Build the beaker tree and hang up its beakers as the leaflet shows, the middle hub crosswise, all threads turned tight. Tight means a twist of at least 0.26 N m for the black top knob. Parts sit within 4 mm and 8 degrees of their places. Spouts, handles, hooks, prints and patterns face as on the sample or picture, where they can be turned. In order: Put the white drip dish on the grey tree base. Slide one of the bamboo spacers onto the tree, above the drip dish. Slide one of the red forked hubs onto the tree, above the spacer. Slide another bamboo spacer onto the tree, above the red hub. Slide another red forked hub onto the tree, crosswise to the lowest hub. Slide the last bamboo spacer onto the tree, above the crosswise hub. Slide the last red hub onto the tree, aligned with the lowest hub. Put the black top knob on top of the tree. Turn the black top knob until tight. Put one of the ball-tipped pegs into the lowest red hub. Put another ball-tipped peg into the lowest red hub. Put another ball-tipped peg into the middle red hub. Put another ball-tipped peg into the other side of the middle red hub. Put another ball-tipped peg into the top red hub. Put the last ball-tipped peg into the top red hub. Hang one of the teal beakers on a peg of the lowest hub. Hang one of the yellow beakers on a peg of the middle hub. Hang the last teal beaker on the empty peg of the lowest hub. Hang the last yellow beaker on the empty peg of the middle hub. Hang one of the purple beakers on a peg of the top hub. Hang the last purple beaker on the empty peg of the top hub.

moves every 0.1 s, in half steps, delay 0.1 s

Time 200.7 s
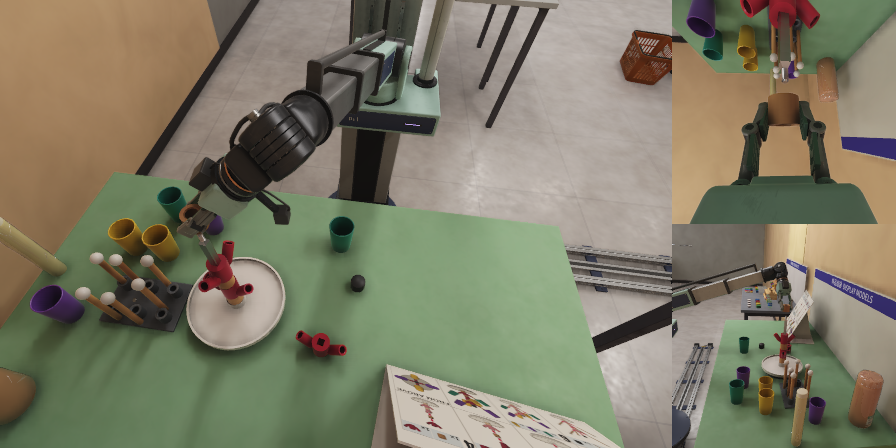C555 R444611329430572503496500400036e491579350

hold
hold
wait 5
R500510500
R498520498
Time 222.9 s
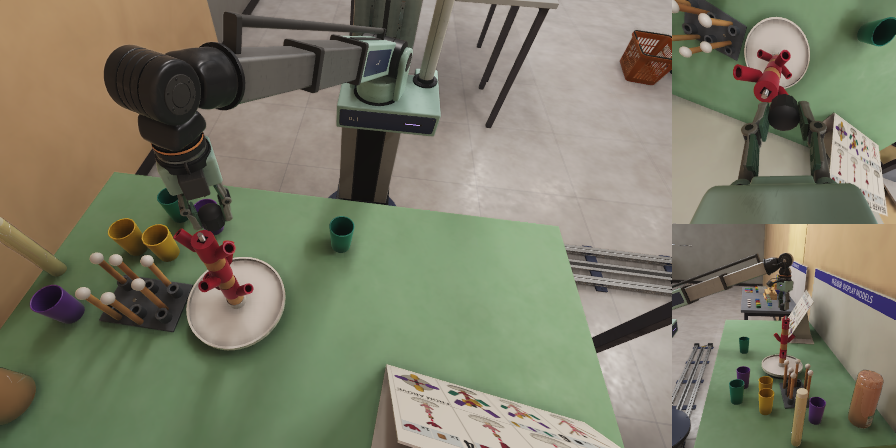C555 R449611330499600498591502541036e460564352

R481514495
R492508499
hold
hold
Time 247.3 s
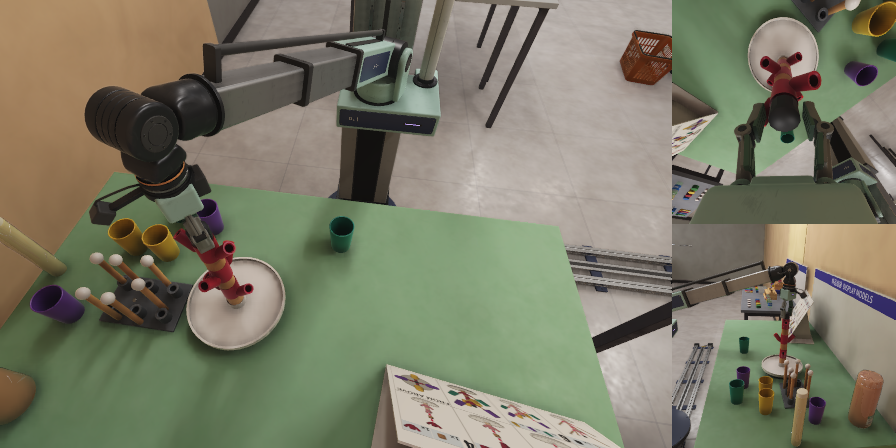C555 R444621328500600501438499578048e454572348

hold
R500500500500496500486
hold
hold
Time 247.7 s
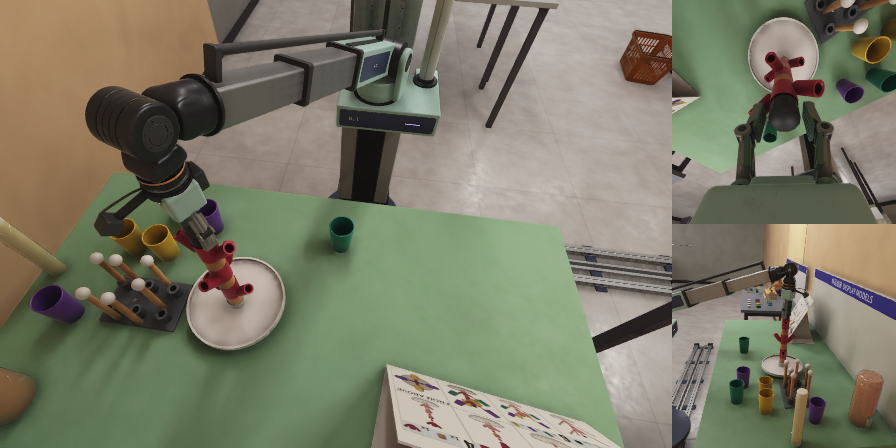C555 R444621328500600501425499566048e455572348

hold
R500500500500524500500
R500500500500568502500
R500500500500610502500
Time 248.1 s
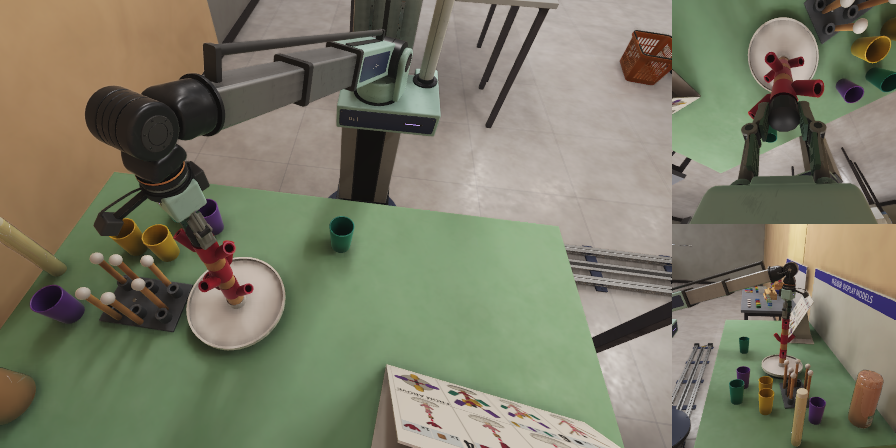C555 R444620328500600501426499568036e455572348

R500500500500636502500
R500500500500646502500
R500500500500650502500
R500500500500652502500
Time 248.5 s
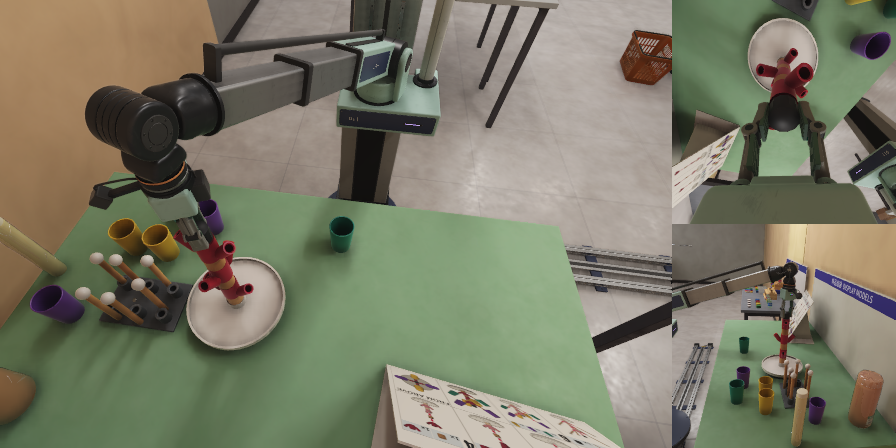C555 R443621328500600501473499596036e454572349

R500500500500652502500
R500500500500652502500
R500500500500652502500
R500500500500652502500
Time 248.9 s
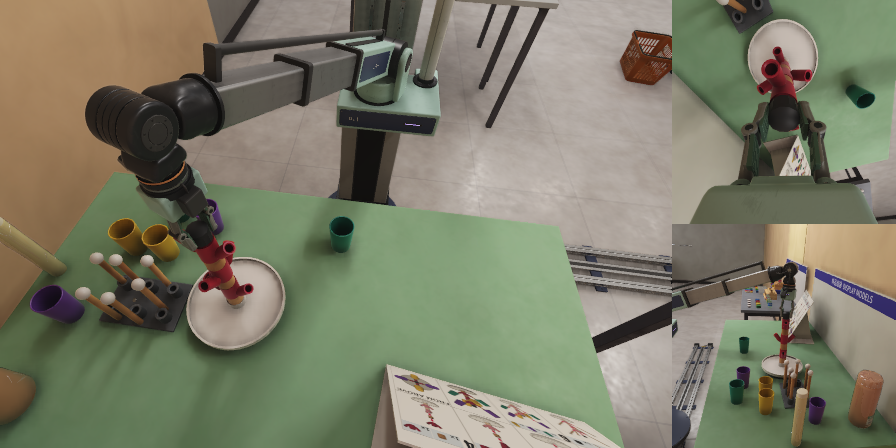C555 R443621329500600501553499585036e454572349

R500500500500652502500
R500500498500652502500
R500500498499652504500
R500500498501652504500
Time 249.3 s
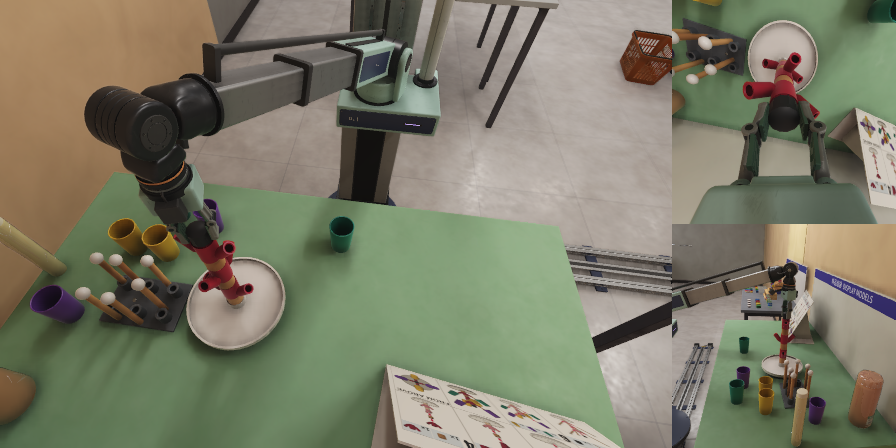C555 R444621329501600501600499508036e454572349

R500500500501652504500
R500500500501652504500
R500500500499652504500
R500500500500652502500
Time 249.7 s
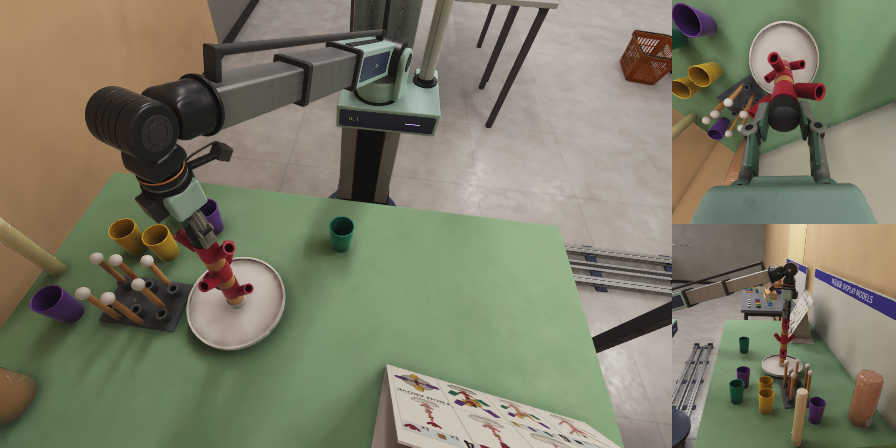C555 R444621329500600501579500439036e454572349

R500500500500650502500
R500500500502650502500
R500500500502652502500
R500500500502652502500
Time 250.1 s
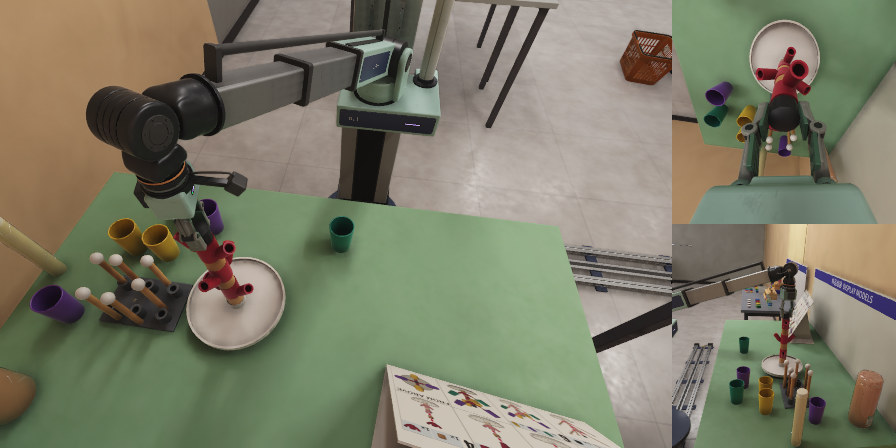C555 R444621328500600501499501400036e455572349

R500500500500652502500
R500500500500652502500
R500500500500652502500
R500500500500652502500
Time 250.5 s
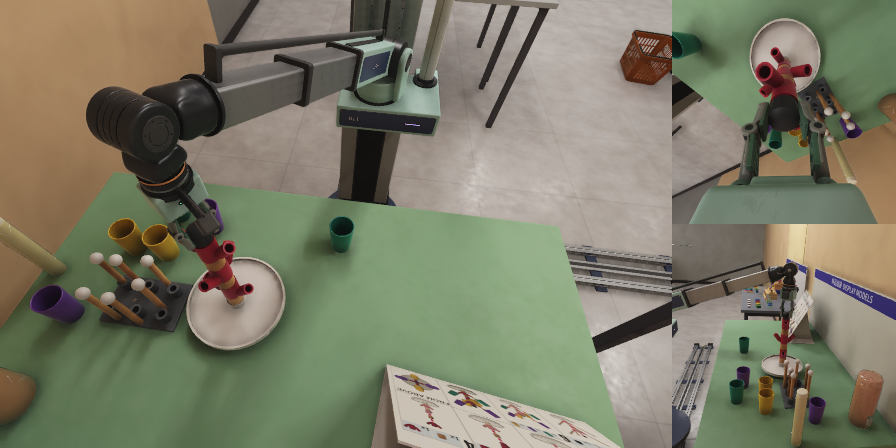C555 R444621328500600501425501434036e455572349

R500500500500652502500
R500500500500626502500
R500500500500582502500
hold
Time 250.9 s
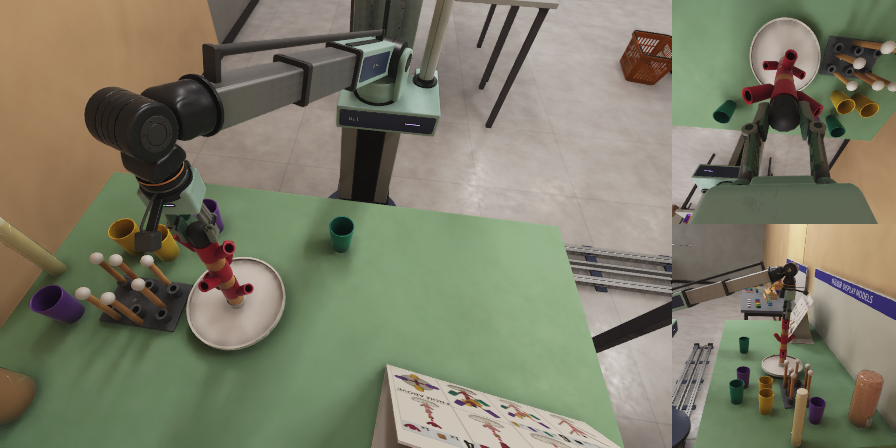C555 R444621328501600501400501500036e454573349

hold
hold
R500500500502502502500
hold
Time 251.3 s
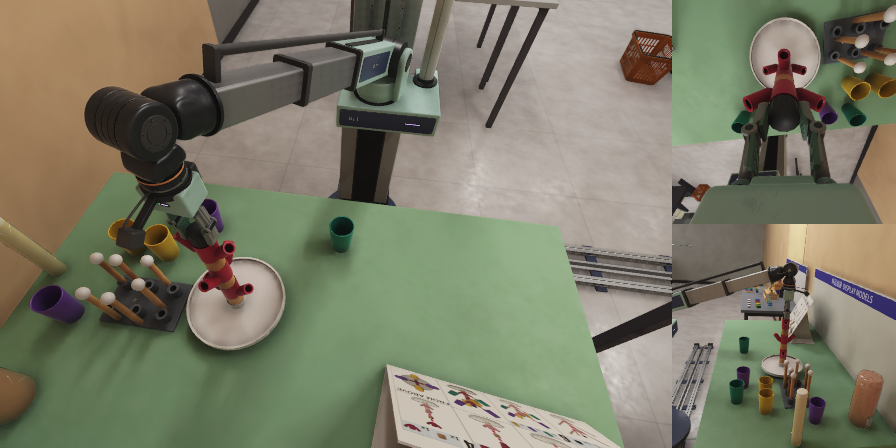C555 R444621328501600501403501526036e454573349

hold
R500500500500500502512
hold
hold
hold
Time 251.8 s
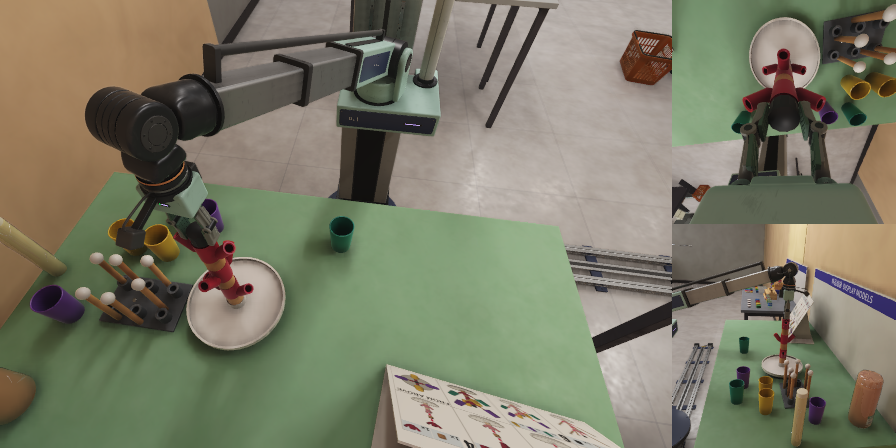C555 R444621328500600501404500526046e454573349

hold
hold
R500500500500474500500
R500500500500430500500
R500500500500390498500
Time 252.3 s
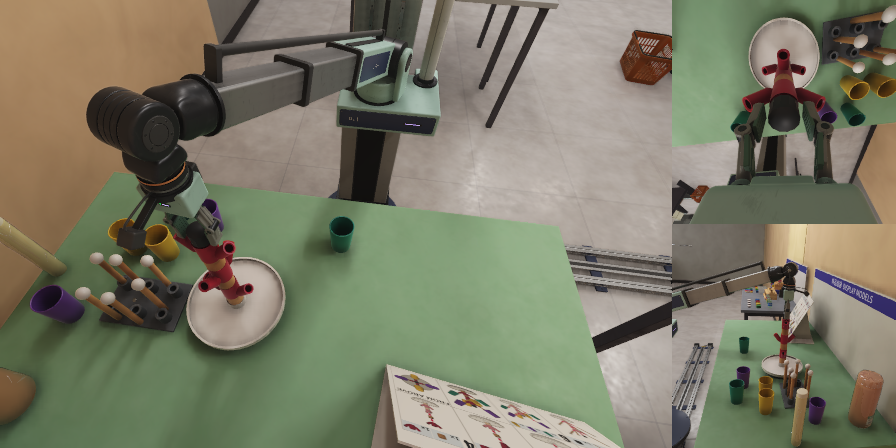C555 R444621328500600501403500526048e455573349

R500500500500364498500
R500500500500354498500
R500500500500350498500
R500500500500350498500
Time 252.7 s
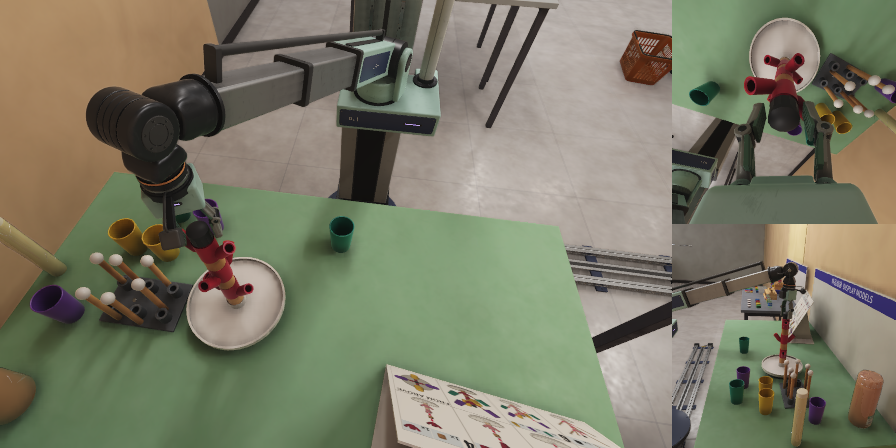C555 R444621328500600501409500460048e455573349

R500500500500348498500
R500500500500348498500
R500500500500348498500
R500500500500348498500
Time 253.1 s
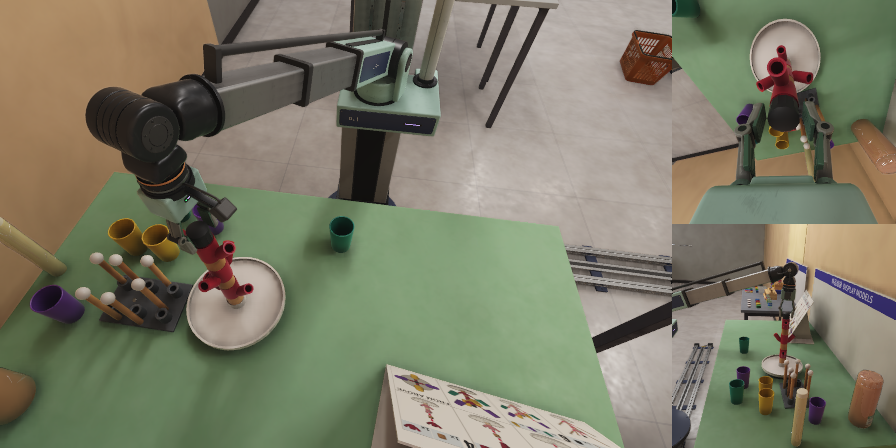C555 R444621328500600501468501405048e454573348

R500500500500348498500
R500500500500348498500
R500500500500350498500
R500500500500350498500
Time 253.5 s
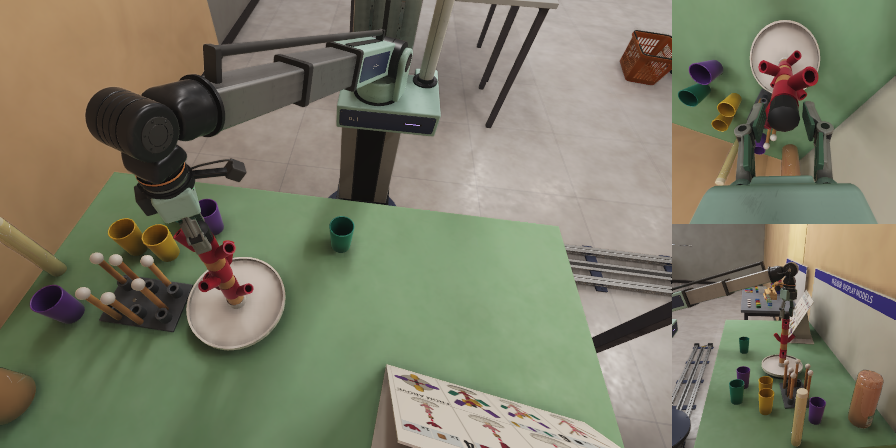C555 R444621328500600501549501413048e454573348

R500500500500348498500
R500500500500348498500
R500500500500348498500
R500500500500348498500
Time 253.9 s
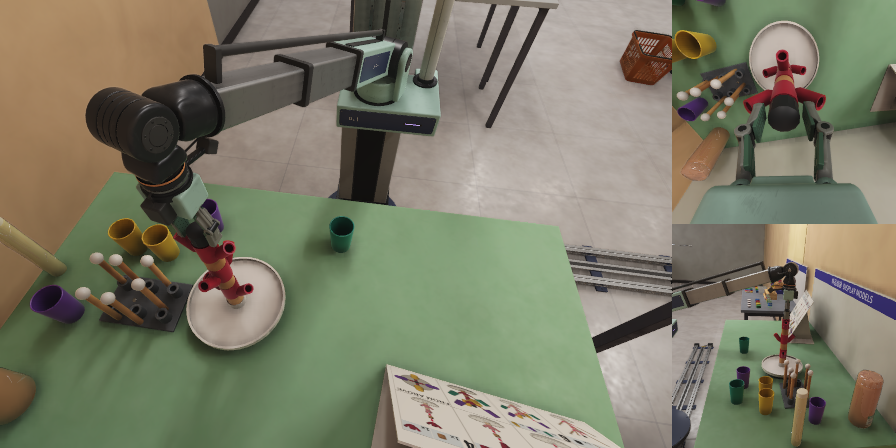C555 R444621328500600502597500477048e455573348

R500500500500348498500
R500500500498348498500
R500500500498350498500
R500500500500350498500
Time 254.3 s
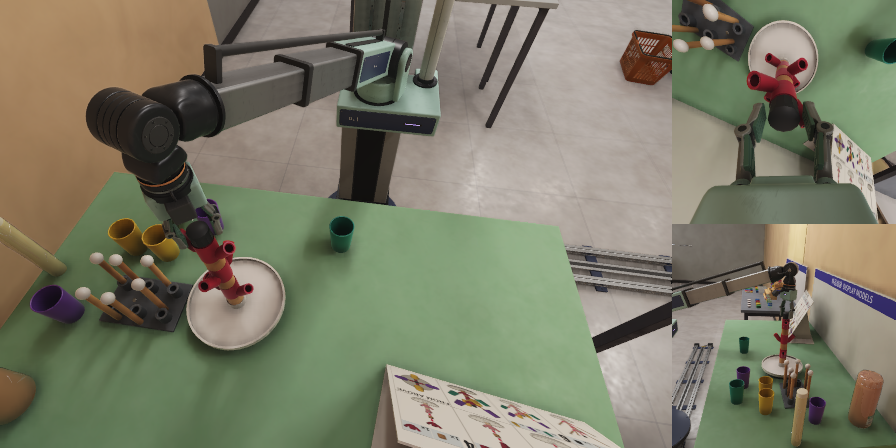C555 R444621328500600502588499548048e455573348

R500500500500348498500
R500500500500348498500
R500500500500348498500
R500500500500348498500
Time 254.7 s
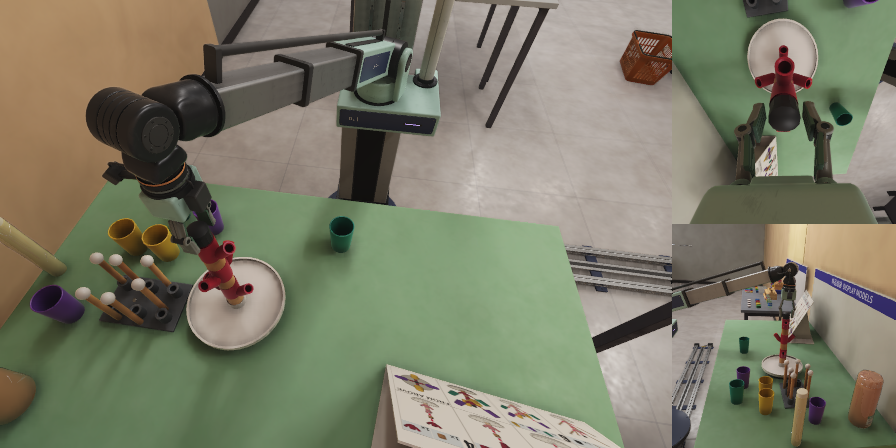C555 R444621328500600501513499599048e455573348

R500500500500348498500
R500500500500374498500
R500500500500418500500
hold
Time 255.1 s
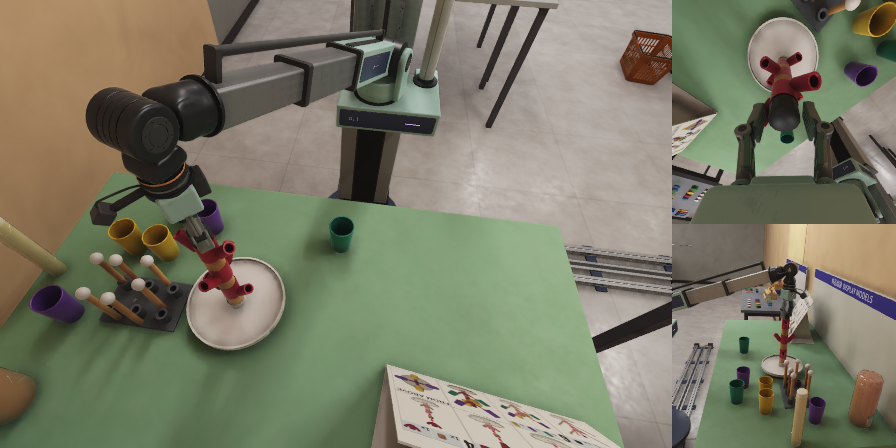C555 R444621328500600502437499578048e455573348

hold
R500500500500496500486
hold
hold
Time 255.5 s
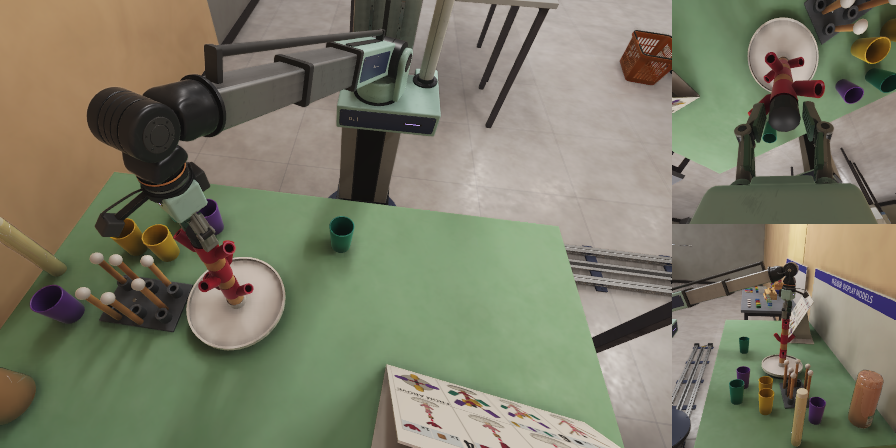C555 R444621328499600501425499566048e455573348

hold
hold
hold
R500500500500524500500
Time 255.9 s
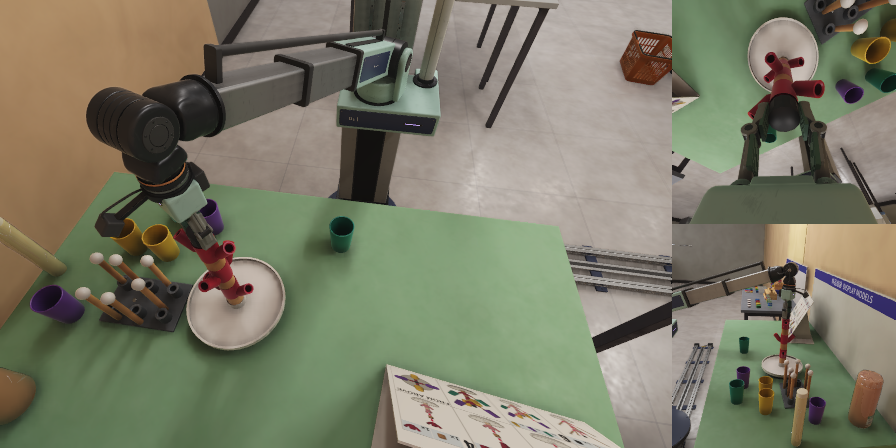C555 R444621328500600501425499566037e455573348

R500500500500568500500
R500500500500610502500
R500500500500636502500
R500500500500646502500
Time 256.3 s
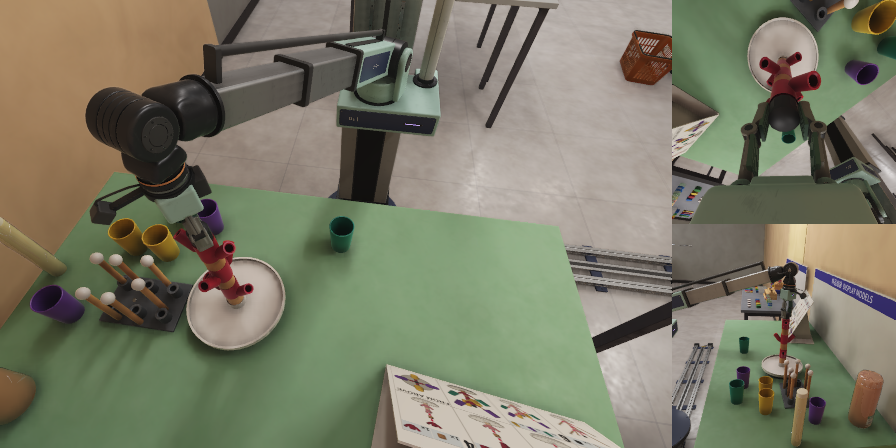C555 R444621328500600501446499584037e455573348

R500500500500650502500
R500500500500652502500
R500500500500652502500
R500500500500652502500
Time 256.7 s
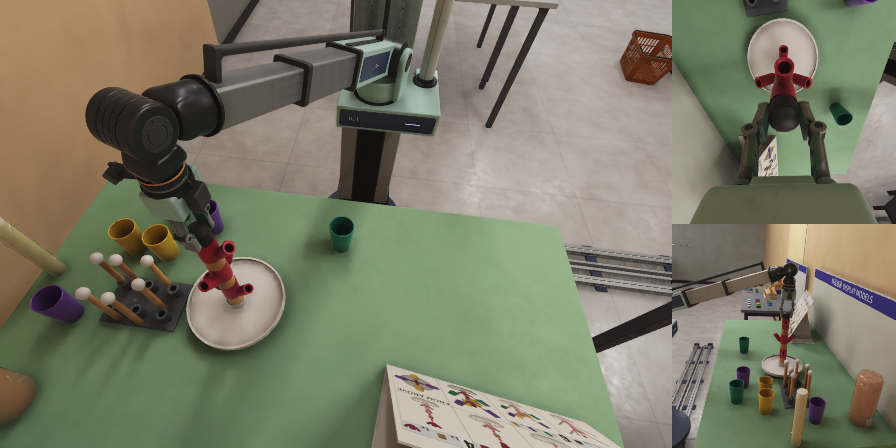C555 R444621328500600501534499594037e454573349

R500500500500652502500
R500500500500652502500
R500500500500652502500
R500500500501652504500
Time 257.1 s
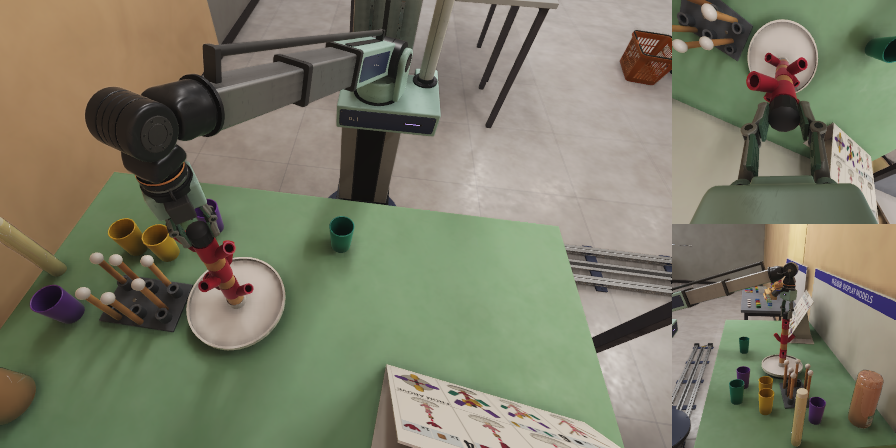C555 R444621328501600501592499538037e454573349

R500500500501652504500
R500500500501652504500
R500500500499652504500
R500500500499652504500
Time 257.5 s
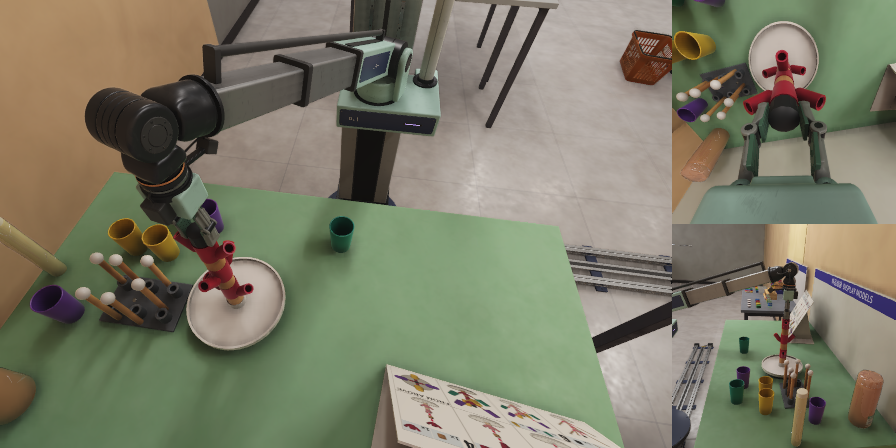C555 R444621328501600502590500457037e454573348

R500500500499652504500
R500500500501652504500
R500500500502650502500
R500500500502650502500
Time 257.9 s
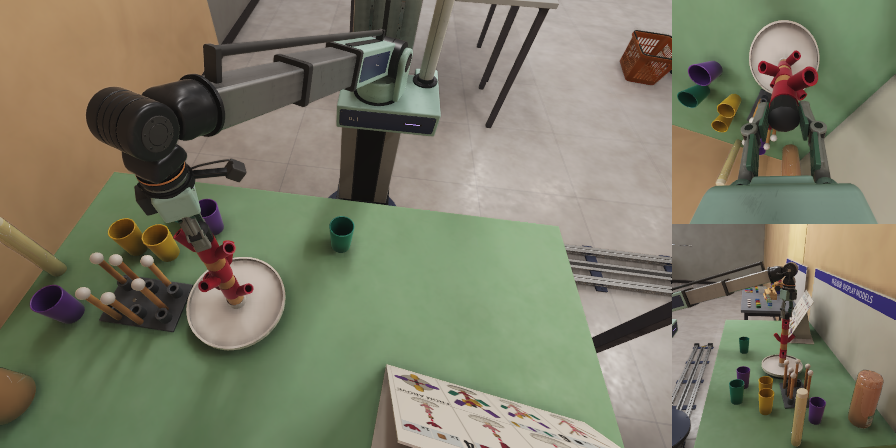C555 R444621328500600501529501404037e454573349

R500500500502652502500
R500500500502652502500
R500500500502652502500
R500500500502652502500
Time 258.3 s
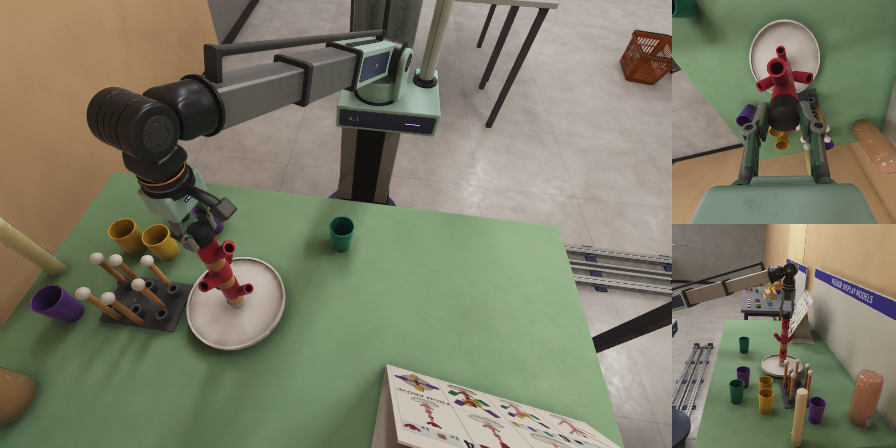C555 R444621328500600501449501414037e454573349

R500500500502652502500
R500500500502652502500
R500500500500652502500
R500500500500626502500
